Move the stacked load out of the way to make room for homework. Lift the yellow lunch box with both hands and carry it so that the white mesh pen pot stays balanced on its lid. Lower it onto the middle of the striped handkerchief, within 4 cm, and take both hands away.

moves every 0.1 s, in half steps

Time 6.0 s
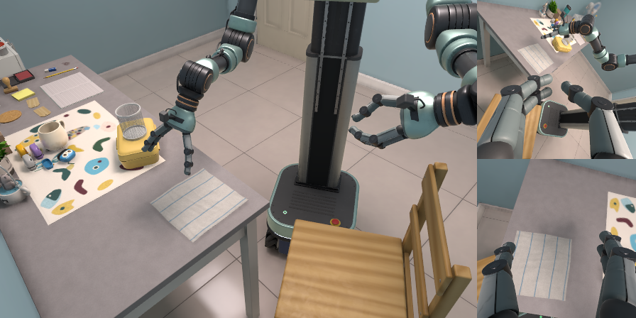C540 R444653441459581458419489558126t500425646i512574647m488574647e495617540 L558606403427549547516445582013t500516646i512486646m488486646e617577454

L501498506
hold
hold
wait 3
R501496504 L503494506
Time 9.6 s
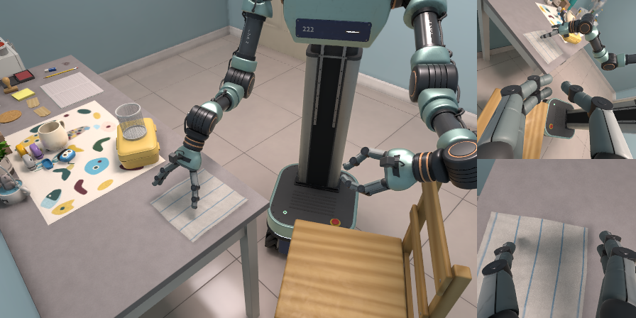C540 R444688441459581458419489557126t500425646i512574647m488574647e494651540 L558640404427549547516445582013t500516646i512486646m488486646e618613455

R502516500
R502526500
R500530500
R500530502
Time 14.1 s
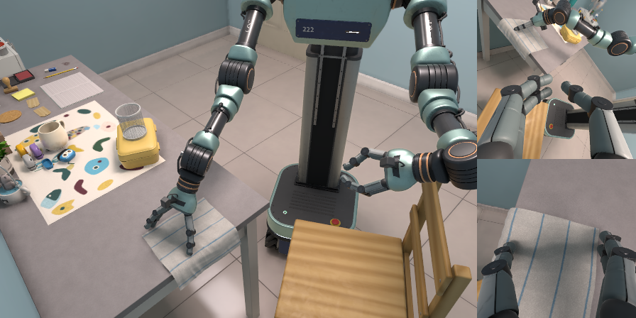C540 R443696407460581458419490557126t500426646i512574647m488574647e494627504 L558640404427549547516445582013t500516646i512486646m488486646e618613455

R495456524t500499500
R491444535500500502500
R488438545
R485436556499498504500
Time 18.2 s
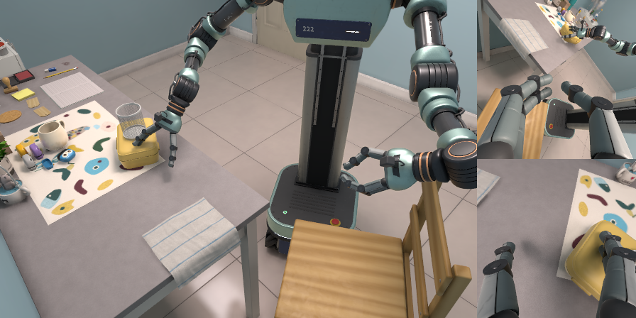C540 R421682483450570449418480553126t500425646i512574647m488576646e461628591 L558640404427549547516445582013t500516646i512486646m488486646e618613455

Rm500497501
hold
Rm500496502
R502502502m500495502
R504502503
R506502503m500494503
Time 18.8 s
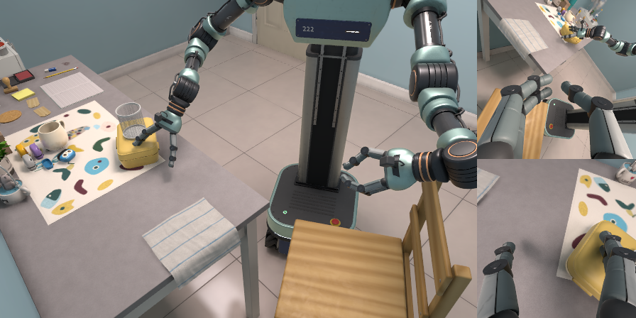C540 R421682483450570449418480553126t500425646i512574647m488577645e461629591 L558640404427549547516445582013t500516646i512486646m488486646e618612455

R506502501m500493503
R506502501m500492503
R508502501498498498500m500490504
R518502500498494498500
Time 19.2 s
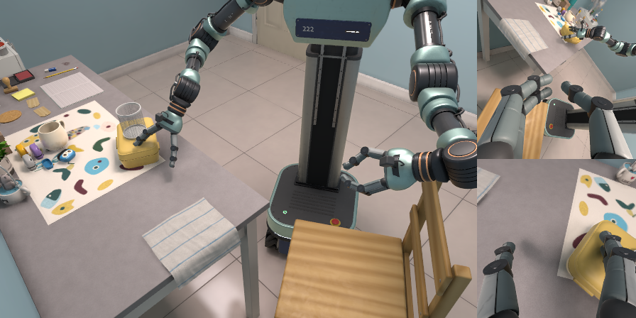C540 R422682483450570449418479553126t500425646i512574647m488578645e462629591 L558640404427549547516445582013t500516646i512486646m488486646e618612455

R529502498498492498500m500489504
R543502496499490496500m500488504
R553502493499486496500
R564504492501482496500m500487505
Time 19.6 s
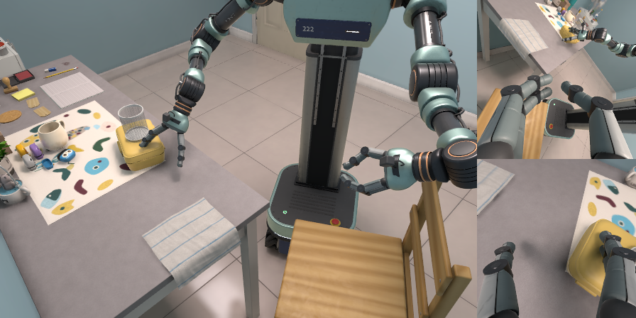C540 R429682482454570446414479547126t500425646i512574647m488577645e464630592 L558640404427549547516445582013t500516646i512486646m488486646e618612455

R572504489499480496500
R578502488499478496500m500487505
R580502488499476496500m500486505
R582504489499476496500
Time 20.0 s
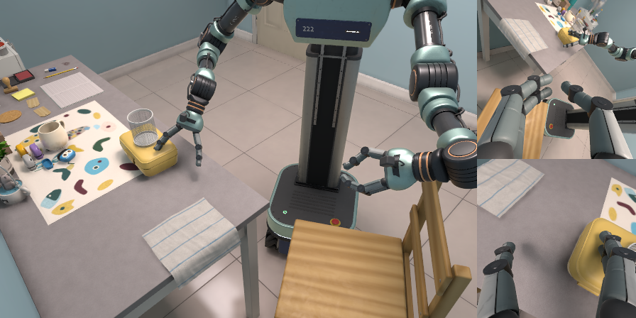C540 R444682479462570439408479533126t500425646i512574647m488575646e470636594 L558640404427549547516445582013t500516646i512486646m488486646e618612455

R580504488499476496500m500487504
R582504487501474496500
R580504486501474496500
R581504484499474494500
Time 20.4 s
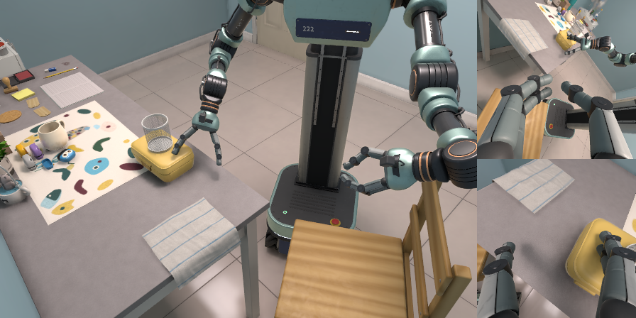C540 R458682476471570434404478519126t500425646i512574647m488573647e481643594 L558640404427549547516445582013t500516646i512486646m488486646e618612455

R579504484499474494500
R579504482501472494500m500490503
R577504482501472496500
R575504482501472496500
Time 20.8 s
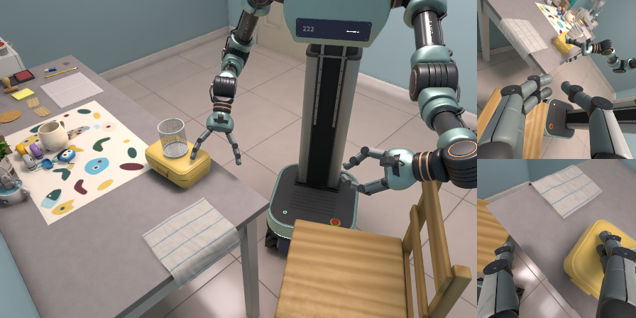C540 R475682472485570430402478499126t500425646i512574647m488573647e493649591 L558640404427549547516445582013t500516646i512486646m488486646e618612455

R575504482501472494500
R573504479501472494500m500491503
R573504479501472494500
R572506477503472496500
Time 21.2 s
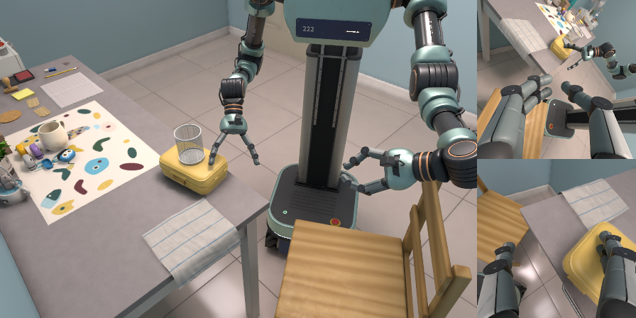C540 R490682467499570428404479480126t500425646i512574647m488573647e507654586 L558640404427549547516445582013t500516646i512486646m488486646e618612455

R570504477503472496500m500492503
R563504478503472496500
R557504479501474494500
R544504484501480494500
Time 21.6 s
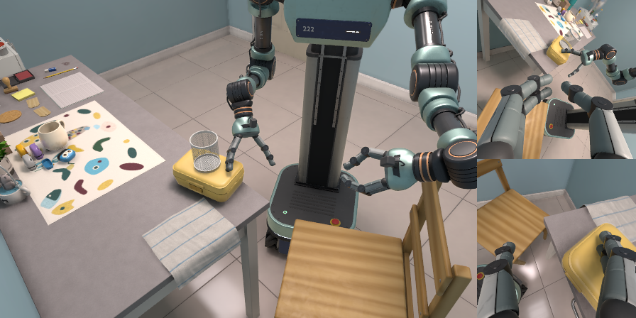C540 R502682462512570430409479464126t500425646i512574647m488573647e518657578 L558640404427549547516445582013t500516646i512486646m488486646e618612455

R536504487503484496500m500492503
R525504493503488496500m500492503
R517504496
R508506499503496496500
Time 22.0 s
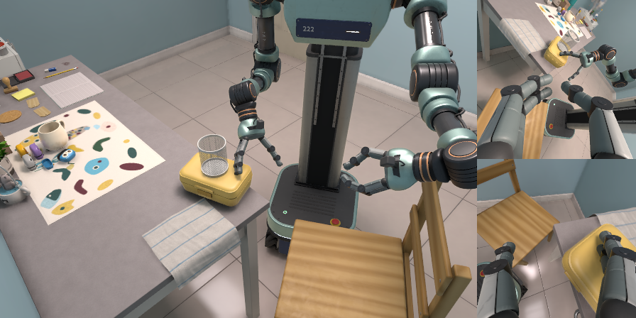C540 R508682460517570431412479457126t500425646i512574647m488573647e522658575 L558640404427549547516445582013t500516646i512486646m488486646e618612455

hold
Rm500493502
hold
R502504502t500504500i500496500m500492501
R502496502t500512500i500488500m500487500 L497498504
R503484504 L495496505
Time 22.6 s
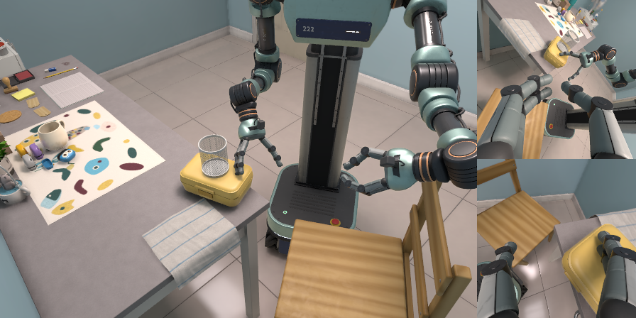C540 R508682460518570431413479456124t500429646i512569647m488571646e522658574 L558640404427549547516445582013t500516646i512486646m488486646e618613455

R504468515505494493500t500510499i500489499m500487500 L491496509500502500500
R505456527505490491500t500507499i500490499m500488500 L486494512502504500500
R504456545512482487500t500506500i500489500m500488500 L480492518502504500500
R506468559516474486500t500506500i500488500m500488500 L475492521502506502500
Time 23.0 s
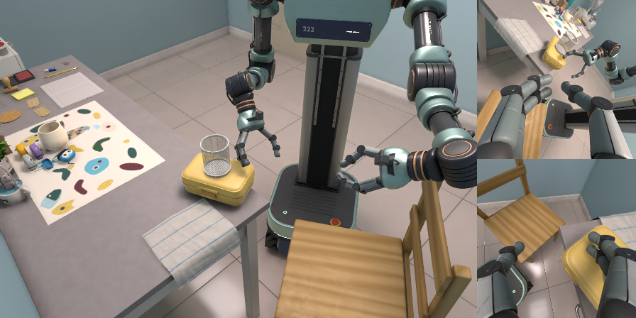C540 R509675465526572436415486450097t500441646i512555646m488554647e514657576 L555639406427548549517444581013t500516646i512486646m488486646e616613455

R501476569522470489500t500506500i500487500m500488500 L471492524502506502500
R496484574523470491500t500507500i500488500m500489500 L464488526502508502500
R486488575525472495500t500508500i500495500m500495500 L462488529502508502500
R478490574525472497500t500509500i500496500m500495500 L458488531503510504500
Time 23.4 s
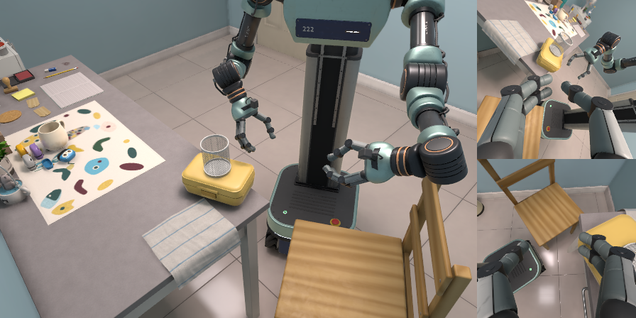C540 R509671479542579455426501432077t500448646i512542647m488542647e490652581 L548638411429546553522443579013t500516646i512486646m488486646e611613456

R464488574526472499500t500509500 L457488535503510504500
R452486570528474502500t500499500m500498500 L455486536503510504500
R437480566530476502500t500507499i500491499m500491499 L457486537504508503500
R426472557528480502500t500504500i500499500m500499500 L457486535504508503500
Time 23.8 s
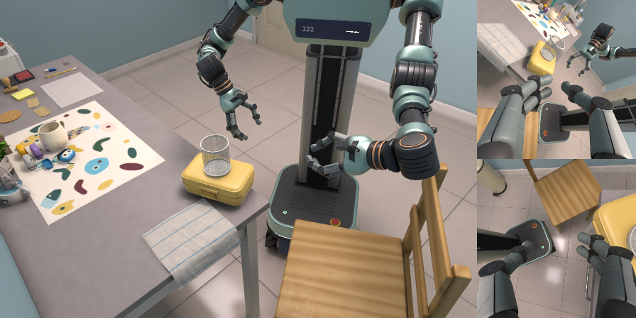C540 R500669494548585479440515422068t500454646i512539646m488539646e466636584 L539635418432543559529442576013t500516646i512486646m488486646e606613458

R414464541524484503500t500509500i500495500m500495500 L459486535503510504500
R408456526518490502500t500502500i500503500m500504500 L459486537501510504500
R406448508510496501500i500503500m500503500 L459484537501508504500
R410446494 L461486537504508503500
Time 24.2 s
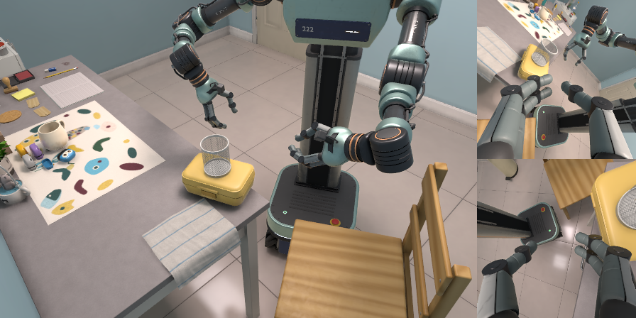C540 R481661500548588494445524420061t500460645i512538646m488538646e448614583 L530633425435541564535441573013t500516646i512486646m488486646e600612460

R414442483496502501500 L461484537504508503500
R419440475492504501500 L463484538501508504500
R422438468486504500500 L463486538501508504500
R426438464482504500500 L465486538504508503500
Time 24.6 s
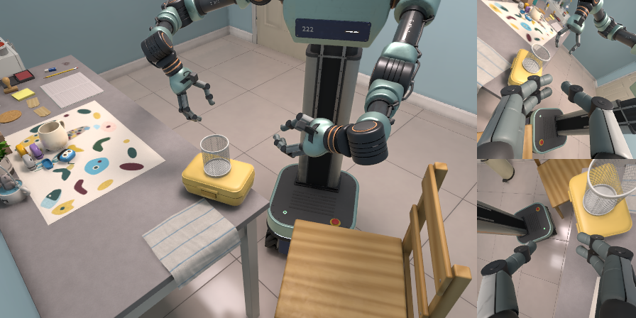C540 R463649495548587489444520420063t500460645i512539646m488539646e442600581 L521630432438538569541441569013t500516646i512486646m488486646e594612463

R426436462476506499500 L467486536502506502500
R429436460472506498500 L469486534501506504500
R433438459470504498500 L476488529501506504500
R437440457468502496500 L481488524502504502500
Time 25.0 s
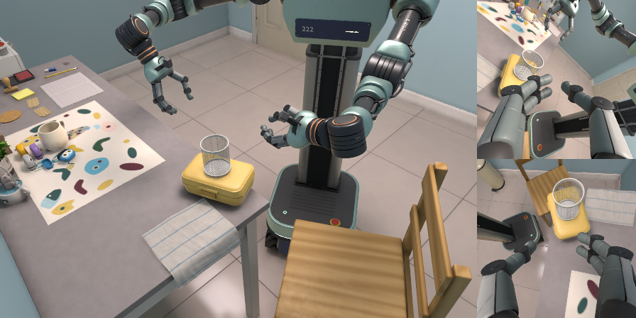C540 R448636486548583472441506419063t500460645i512539646m488539646e440594579 L514628439441535572545440566013t500516646i512486646m488486646e590611465

R450450463470502496500 L485492520502502500500
R464462469474502497500 L488494517502502500500
R478474481480500497500 L494494513500502502500
R491484489488500498500 L497494508500502502500
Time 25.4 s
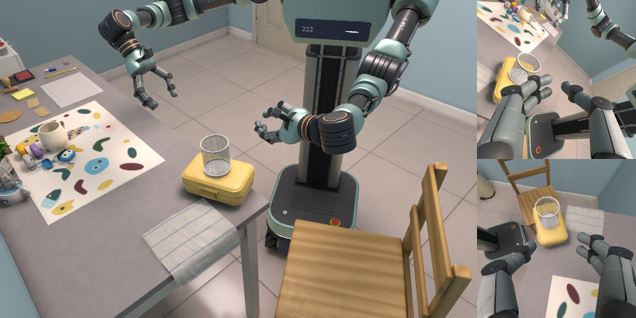C540 R439628478550575457441494420063t500460645i512540646m488539646e440597576 L511627442442535573547440565013t500516646i512486646m488486646e587611467

R498492498494500499500 L501498506
hold
hold
R504498503 L504496503
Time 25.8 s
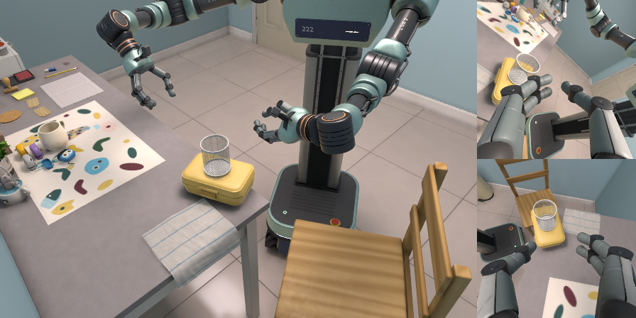C540 R438627478551574455441492420063t500460645i512540646m488539646e440598576 L511627442442534574547440565013t500516646i512486646m488486646e587611467

hold
hold
hold
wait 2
R505498505 L506498501
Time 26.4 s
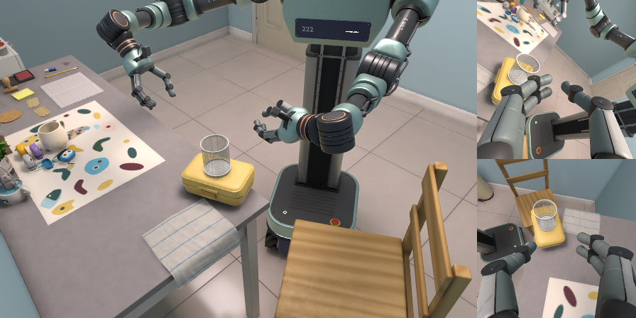C540 R438627478551574455441492420063t500460645i512540646m488539646e440598576 L511626442442534574547440565013t500516646i512486646m488486646e587611467

hold
hold
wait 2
R504502503 L502502502
R504510503e501522496 L502512502e498508498
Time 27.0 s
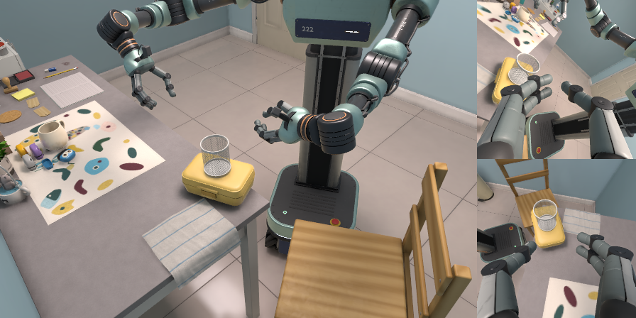C540 R439628478551574455441492420063t500460645i512540646m488539646e440597576 L511627442442534574547440565013t500516646i512486646m488486646e587610466

R503522504e501532496 L504522503e498522498
R503532504e501544496 L504532503e500536498
R502540502e501550496 L504540503e500540498
R504548503e503554496 L504548503e500542498
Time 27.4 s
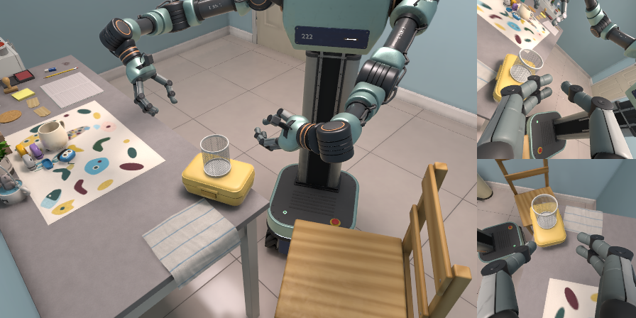C540 R439634478551574455441492420063t500460645i512540646m488539646e440605576 L511634442442534574547440565013t500516646i512486646m488486646e587618466

R504556503e502556498 L504556503e500542498
R503554504e502556498 L504554503e500542498
R503548504e503554496 L504548503e500542498
R504540503e501550496 L502540502e498540498
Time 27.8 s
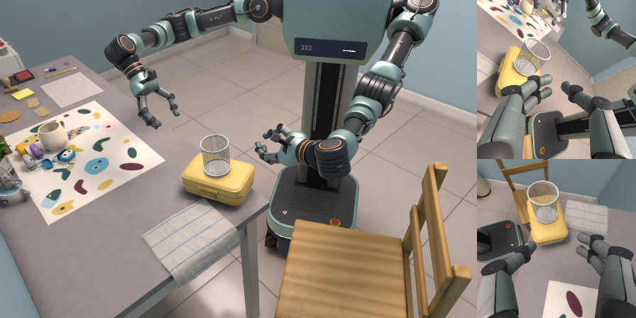C540 R439646478551574455441492420063t500460645i512540646m488539646e441614577 L511645442442534574547440565013t500516646i512486646m488486646e588627466

R504540503e501552496 L504542503e498540498
R504544503e501554496 L503544504e498542498
R501542504e501552496 L504542503e500540498
R501542504e501550496 L502542502e498540498
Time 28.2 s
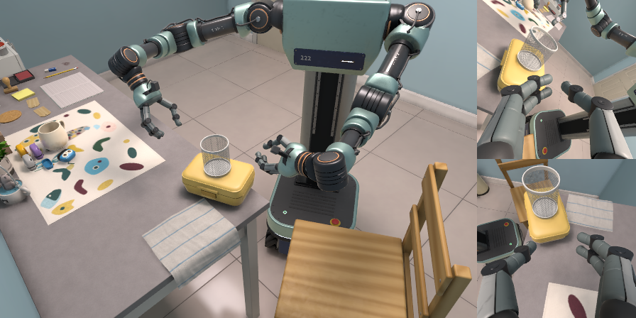C540 R439655478551574455441492420063t500460645i512540646m488539646e441624576 L511654442442534574547440565013t500516646i512486646m488486646e588636467

R504544503e501552496 L502544502e500540498
R504542503e501550496 L504542503e500540498
R504538503e501550496 L504538503e500540498
R501538504e501548496 L504538503e500540498
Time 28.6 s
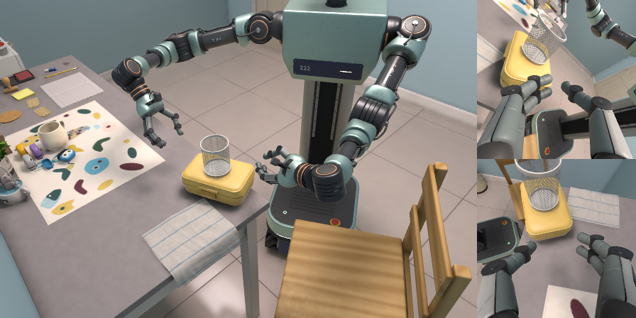C540 R439663478551574455441492420063t500460645i512540646m488539646e441633576 L511662442442534574547440565013t500516646i512486646m488486646e588645467

R504542503e501550496 L504542503e500540498
R504542503e501550496 L502542502e500538498
R504542503e501550496 L502542502e498540498
R504542503e501550496 L502540502e500540498
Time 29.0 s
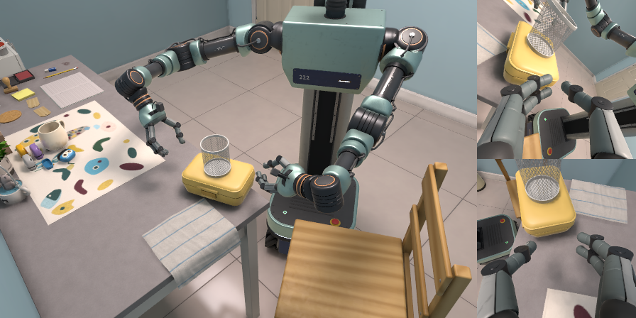C540 R439673478551574455441492420063t500460645i512540646m488539646e441642576 L511672442442534574547440565013t500516646i512486646m488486646e587654466

R502540502e501550496 L504540503e500540498
R502540502e501548496 L504542503e500540498
R501538504e500548498 L504540503e500540498
R503540504e500548498 L504540503e500542498
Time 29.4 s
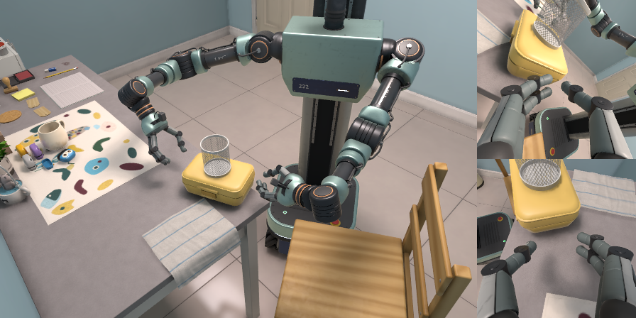C540 R439682478551574455441492420063t500460645i512540646m488539646e441651576 L511681442442534574547440565013t500516646i512486646m488486646e587663467

R504534503e501546496 L502532502e498540498
R504526503e501542496 L502526502e498534498
R502512502e501528496 L502514502e498518498
hold
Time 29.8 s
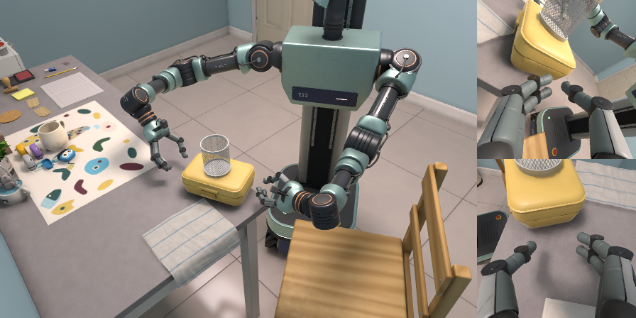C540 R439688478551574455441492420063t500460645i512540646m488539646e440658576 L511687442442534574547440565013t500516646i512486646m488486646e587671466

R504498503 L504498503
hold
hold
R502500502
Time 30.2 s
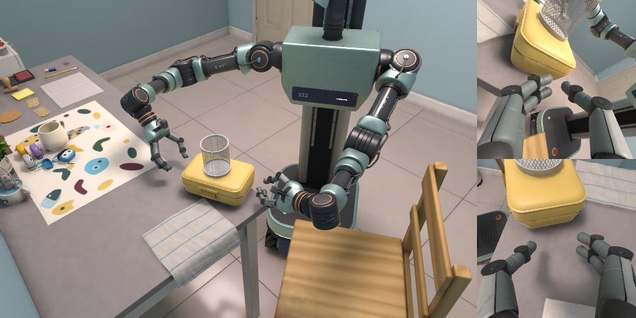C540 R439687478551574455441492420063t500460645i512540646m488539646e440658576 L511687442442534574547440565013t500516646i512486646m488486646e587671466

R506506499 L501502504
R511514495500500502500 L499506508500500498500
R519522490497496504500 L492512513503498496500
R528528486497494506500 L488518517503498492500
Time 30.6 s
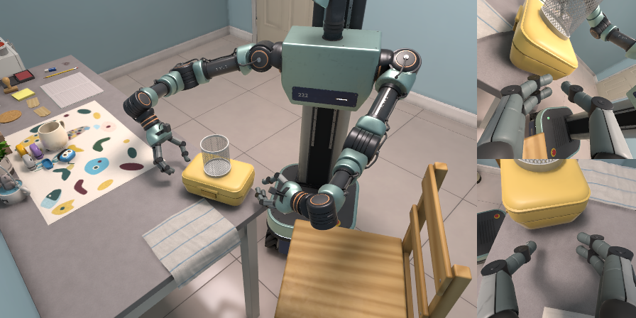C540 R441691476550574455442490419063t500460645i512540646m488539646e441661575 L510689444442535574545438564013t500516646i512486646m488486646e587672467

R532524484495494505500 L486524518505498493500
R532514486497494504500 L482524516503498492500
R528504489 L482516514
R525500491 L482504512
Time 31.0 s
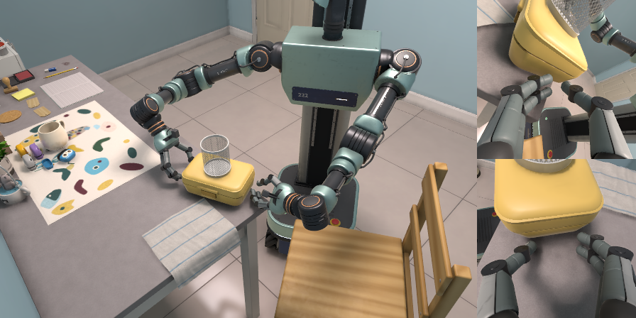C540 R446694473550574456445488417063t500460645i512540646m488539646e443667572 L506693446443536574542435564013t500516646i512486646m488486646e585671469

R523498493500500502500 L485498510500500500500
R519498494 L487498510
R515498496 L491498509
L491496509
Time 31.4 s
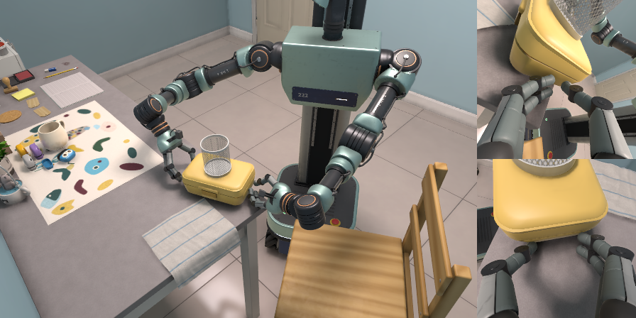C540 R449694472549575456445488417062t500460645i512540646m488539646e443669572 L504693447443536574542435564010t500516646i512491644m488487646e584669469

R512496498498500498500t500499500 L491496511i500495503m500498501
Rt500498501i500499501 Li500492505
Li500490506
Li500488506m500498501
Li500486507
R514496498 L492494511i500484507
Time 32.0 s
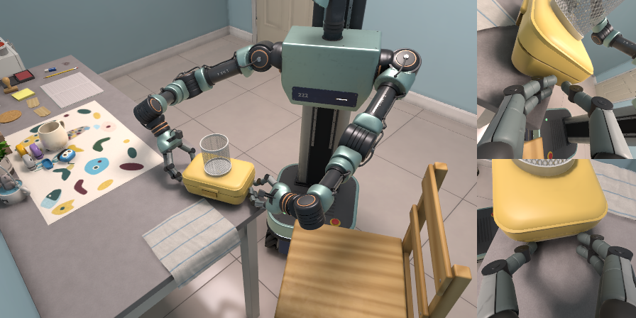C540 R449694472549575456445488417063t500460646i512540647m488539646e443669572 L504693447443536574542435564010t500516646i512492643m488486647e584669468

R515492496t500498500 L490492513i500483507m500498500
R517486496 L488486513i500482507m500498500
R517478496t500497500 L488478515i500481507m500500499
R517466496i500499500 L490466513499500504500i500480508
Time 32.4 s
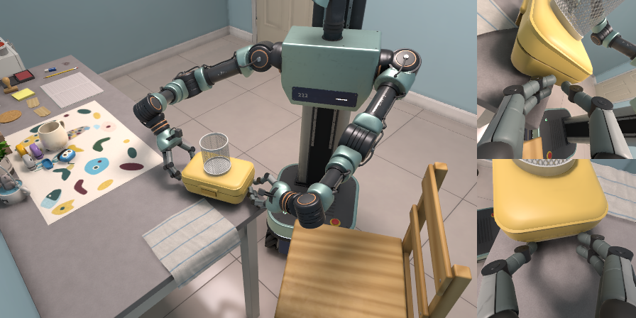C540 R449692472549575456445488418063t500460645i512540647m488539646e443668571 L504691446443536574541435564011t500516646i512491644m488485647e584669468

R515456492 L489456511497500506500i500479508m500501500
R513448481i500498500 L484448500492496511500i500478507
R510448471498500498500i500498501 L481450491486494516500i500479506
R509460465t500496501 L480464483483492522500i500479506
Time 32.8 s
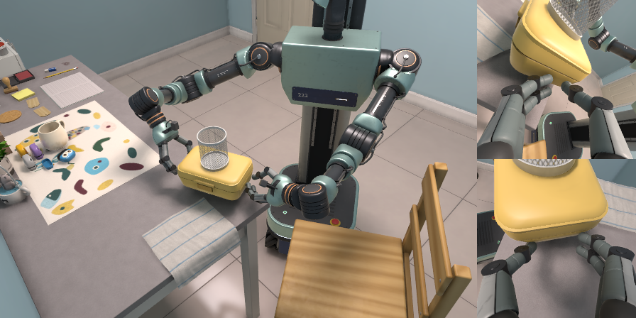C540 R448684469548575455444488418063t500460645i512541646m488539646e443670565 L503683443438537570542441569013t500516646i512486646m488485647e584670469

R511472463498498500500i500497501 L478476481481492524500i500480506
R511482463498498500500 L478484483479494523500
R511486465 L476488483477494523500i500483505
R511490465498498500500t500495500i500496501 L476490485475496521500i500484505
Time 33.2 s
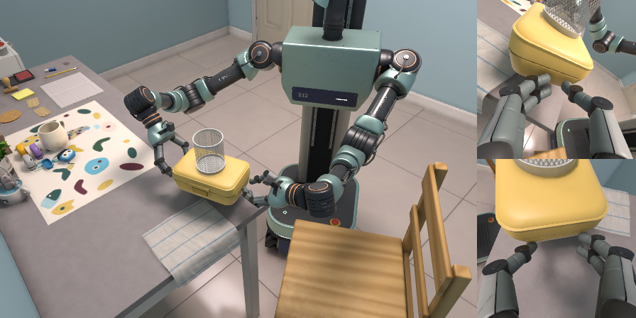C540 R446680463547576455442487419063t500461646i512541646m488539646e446674554 L501681437429537560545458579015t500516646i512482647m488485647e585671468

R513490465 L476492485475496521500
R512492467 L477494487475498521500i500486505
R512492467t500494500i500495501 L477496487473498521500i500487504
R512494467498496498500 L476494487471498518500i500488504
